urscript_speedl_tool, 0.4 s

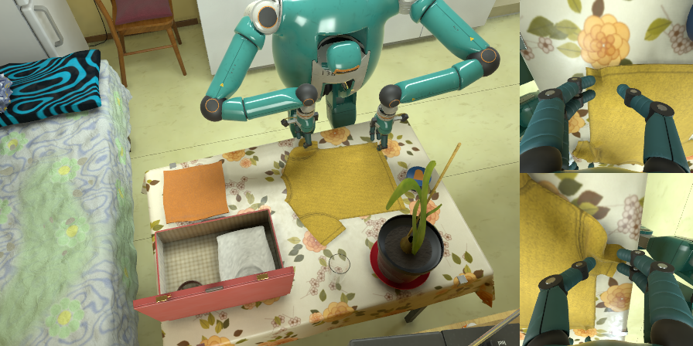R 95 1238 949, -1 100 0, -25 0 97, 30, tips 0 -24 146, 12 23 147, -12 23 147. L 359 1236 927, 0 100 -1, 12 -1 -99, 31, tips 0 24 146, 12 -24 147, -12 -24 147. Base. Camera 1290, -4 84 55, 100 5 0

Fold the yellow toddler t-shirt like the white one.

speedl(in_tool([0.000, -0.002, -0.006, 0.02, 0.00, 0.69]), a=5) # right
rq_move(195) # right
set_thumb([0.000, 0.000, 0.000]) # right
set_index([0.000, 0.000, 0.000]) # right
set_middle([0.000, 0.000, 0.000]) # right
speedl(in_tool([0.000, -0.014, 0.018, 0.00, 0.00, 0.00]), a=5) # left
rq_move(193) # left
set_thumb([0.000, 0.000, 0.000]) # left
set_index([0.000, 0.000, 0.000]) # left
set_middle([0.000, 0.000, 0.000]) # left
set_base([0.000, 0.000, 0.000])
